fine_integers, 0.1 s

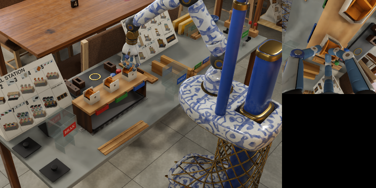R 496 183 227, 6 4 -100, 100 3 6, 15, tips 0 -31 147, 8 2 145, -7 1 145. Base. Camera -670 1358 1342, 53 -58 -62, -73 -68 1
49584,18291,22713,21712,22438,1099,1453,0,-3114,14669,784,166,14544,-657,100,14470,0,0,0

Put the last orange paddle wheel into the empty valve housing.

49596,18306,22086,21707,22435,1110,0,0,-3135,14674,-141,56,14120,213,-24,14055,-2,3,0
